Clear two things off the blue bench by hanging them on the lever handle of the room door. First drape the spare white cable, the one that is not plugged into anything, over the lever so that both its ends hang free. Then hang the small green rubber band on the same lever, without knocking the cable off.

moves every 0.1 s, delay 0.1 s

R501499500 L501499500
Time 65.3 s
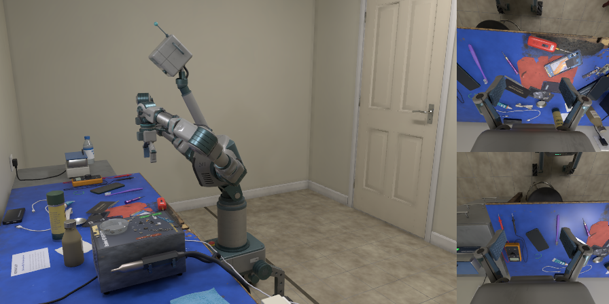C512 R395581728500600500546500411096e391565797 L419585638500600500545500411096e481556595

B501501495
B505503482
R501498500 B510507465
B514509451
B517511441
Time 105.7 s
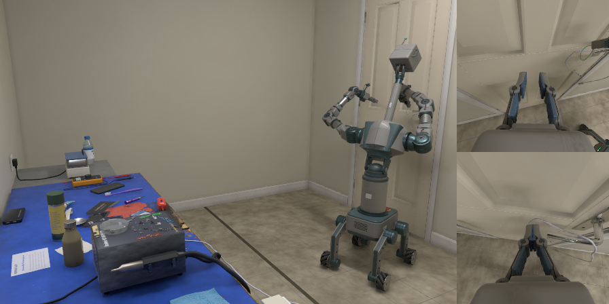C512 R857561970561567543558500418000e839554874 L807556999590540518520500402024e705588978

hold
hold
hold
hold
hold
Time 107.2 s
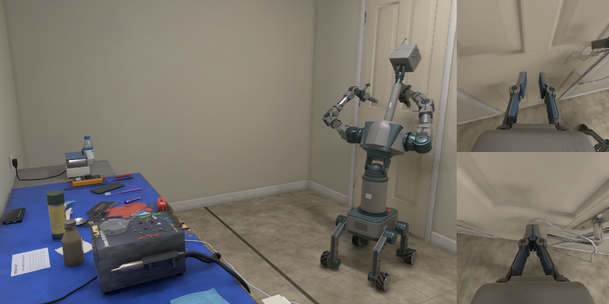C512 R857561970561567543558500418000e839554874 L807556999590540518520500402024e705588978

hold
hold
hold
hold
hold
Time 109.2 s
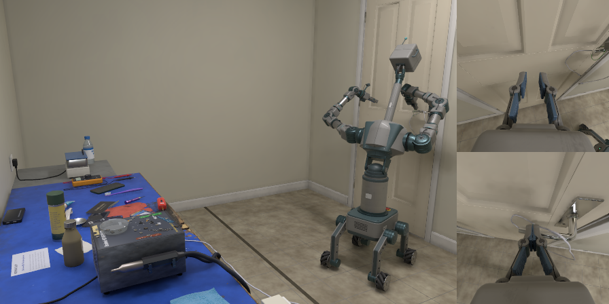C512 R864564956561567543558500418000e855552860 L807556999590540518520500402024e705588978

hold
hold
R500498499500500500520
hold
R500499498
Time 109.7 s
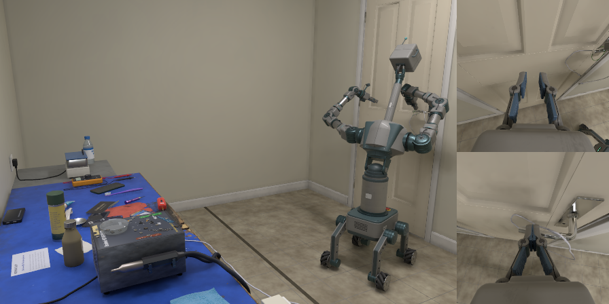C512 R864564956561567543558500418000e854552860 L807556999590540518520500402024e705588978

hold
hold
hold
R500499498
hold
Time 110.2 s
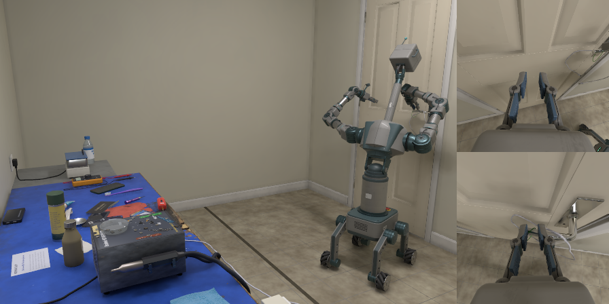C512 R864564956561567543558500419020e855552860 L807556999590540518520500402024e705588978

hold
hold
hold
hold
hold
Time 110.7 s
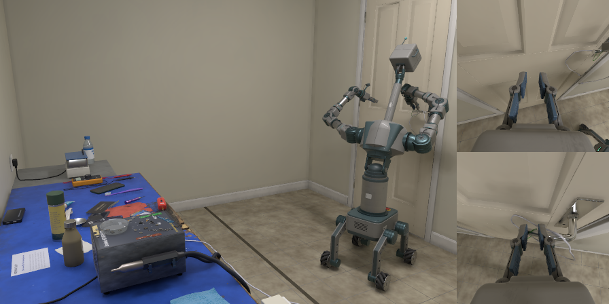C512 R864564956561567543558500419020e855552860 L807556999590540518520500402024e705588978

hold
hold
hold
hold
hold
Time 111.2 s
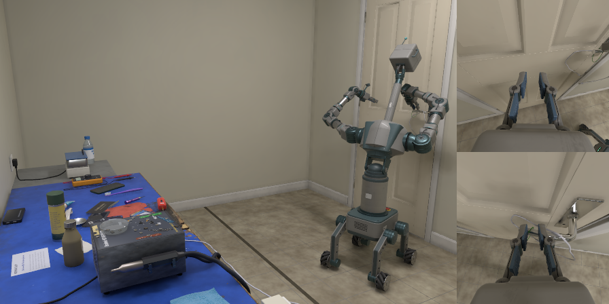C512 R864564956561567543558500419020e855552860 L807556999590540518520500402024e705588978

hold
hold
hold
hold
hold
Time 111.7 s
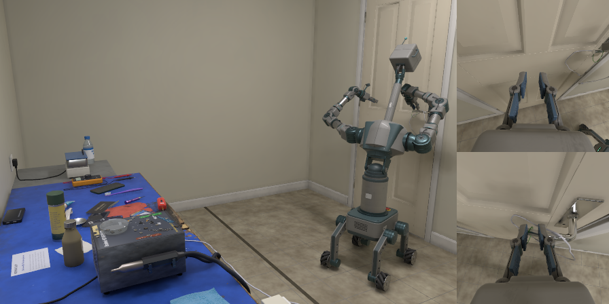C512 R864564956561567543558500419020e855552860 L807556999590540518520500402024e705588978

hold
hold
hold
hold
hold
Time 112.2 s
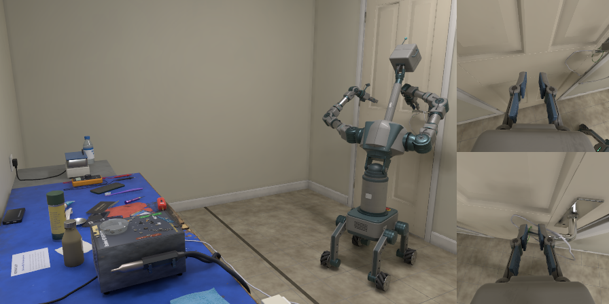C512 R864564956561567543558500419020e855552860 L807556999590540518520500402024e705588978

hold
hold
hold
hold
hold
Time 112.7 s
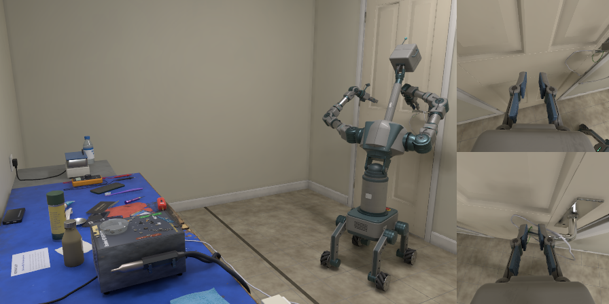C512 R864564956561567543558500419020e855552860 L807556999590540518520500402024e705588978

hold
hold
hold
hold
R499495493502500498500
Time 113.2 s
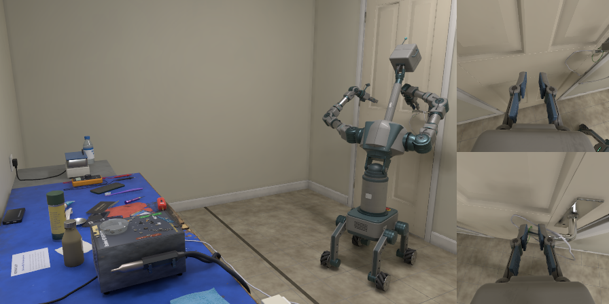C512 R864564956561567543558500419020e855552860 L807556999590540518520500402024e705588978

R497491487505500495500
R495486480508500490500
R492486475510500486500e512497482
R485494476512500484500e511500486
R480504480512500483500
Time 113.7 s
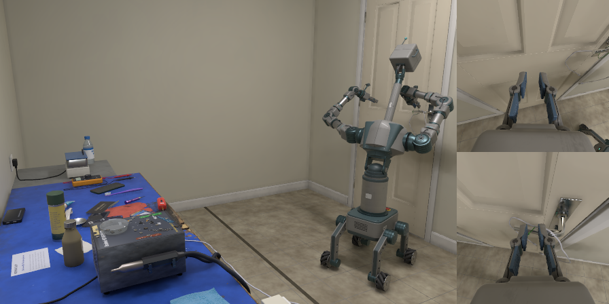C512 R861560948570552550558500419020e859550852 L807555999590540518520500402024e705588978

R478511483512500483500
R478512485510500484500
R484508490499498483500
R492502497486496482500e494498506
R496498500477495482500e497500505
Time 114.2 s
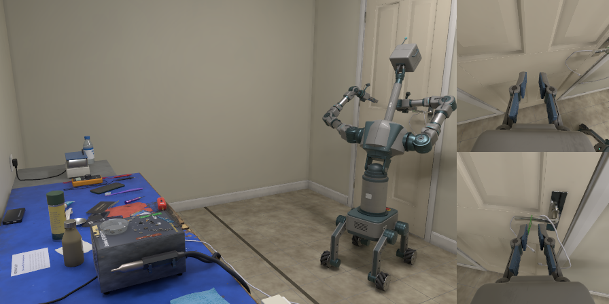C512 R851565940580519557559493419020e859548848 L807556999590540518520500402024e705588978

R497497501473494481500e496499504
R497497502472494480500e498502506
R497498502473494480500
R497499502473494481500e498502506
R497499501472494481500e499503507
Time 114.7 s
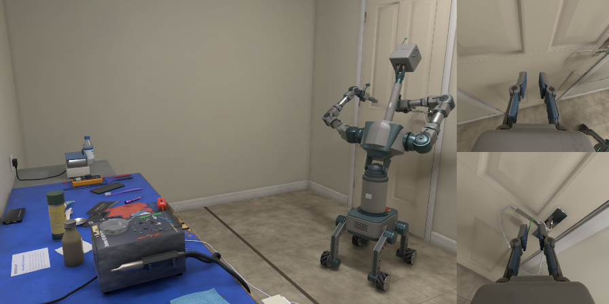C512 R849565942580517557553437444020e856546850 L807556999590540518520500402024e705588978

R497500501472494480500e500505508
R497500501473494480500e499504507
R497501501472494480500
R497500501472493480500e499503506
R497500500474494481500
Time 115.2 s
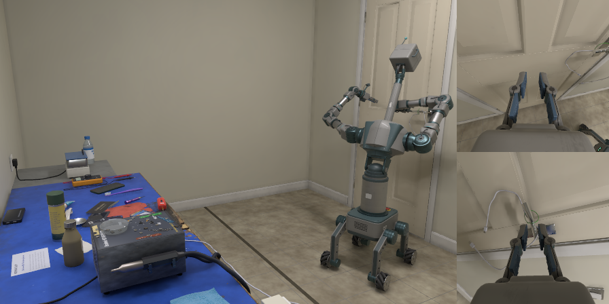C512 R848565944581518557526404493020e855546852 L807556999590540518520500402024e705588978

R499502500478495484500
R499501500484496489500e500504505
R499500499490498493500e506511508
hold
hold
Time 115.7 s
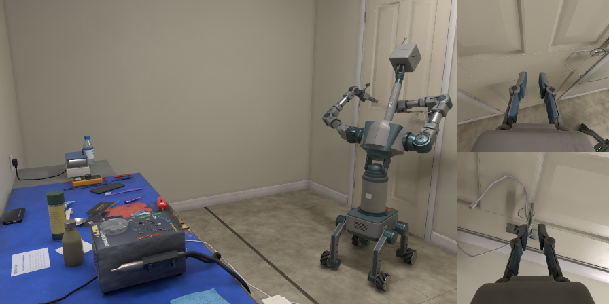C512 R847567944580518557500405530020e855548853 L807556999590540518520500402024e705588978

hold
R500498498500500500500
hold
hold
hold
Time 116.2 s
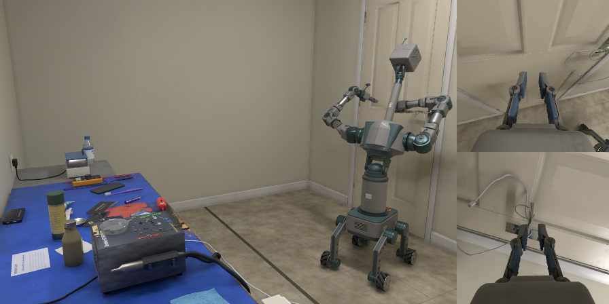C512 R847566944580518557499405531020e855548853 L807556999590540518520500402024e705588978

hold
hold
R499498498
R497497497
R493495495
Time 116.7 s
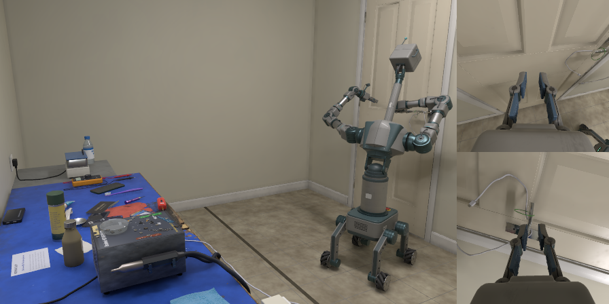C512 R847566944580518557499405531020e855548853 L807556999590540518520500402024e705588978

R486492491
R479489489
R477487488
R478489488
R484491491
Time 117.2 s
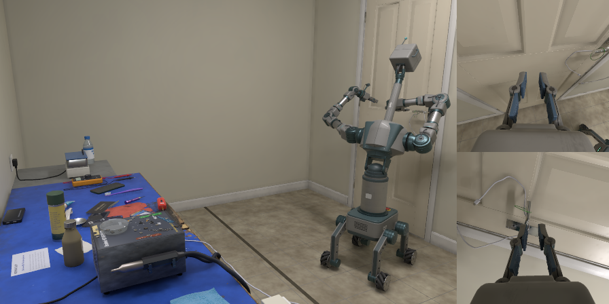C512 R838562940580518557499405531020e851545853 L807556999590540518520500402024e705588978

R490494494
hold
R499498498
hold
hold
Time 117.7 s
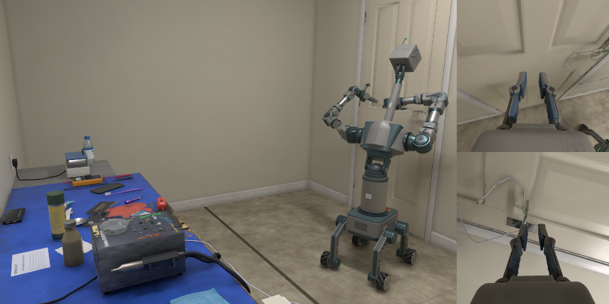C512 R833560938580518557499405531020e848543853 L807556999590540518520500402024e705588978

hold
hold
R500498499
hold
hold
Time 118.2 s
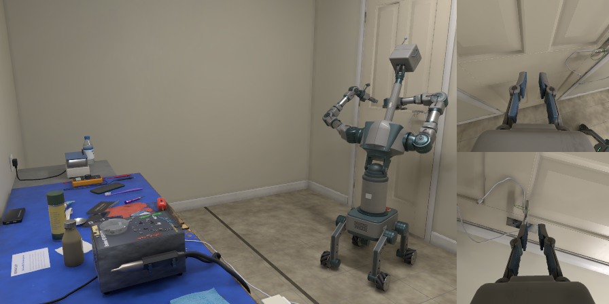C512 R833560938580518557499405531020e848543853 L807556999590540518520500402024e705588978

hold
hold
hold
hold
hold
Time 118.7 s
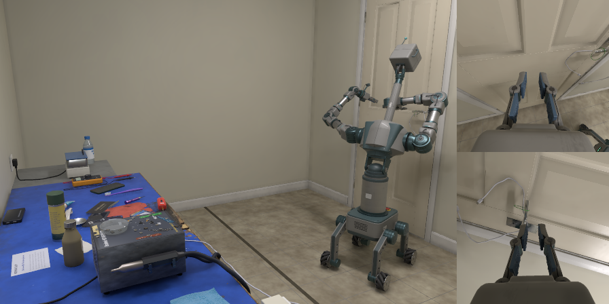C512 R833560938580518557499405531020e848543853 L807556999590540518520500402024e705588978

hold
hold
hold
hold
hold
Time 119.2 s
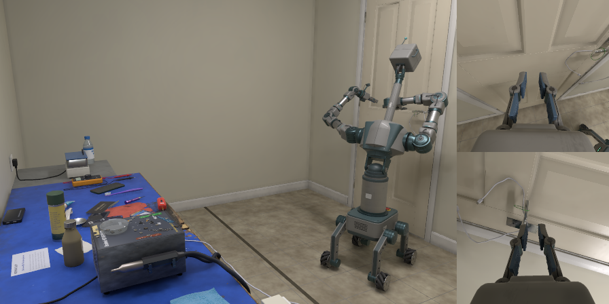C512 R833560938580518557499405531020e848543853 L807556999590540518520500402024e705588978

done
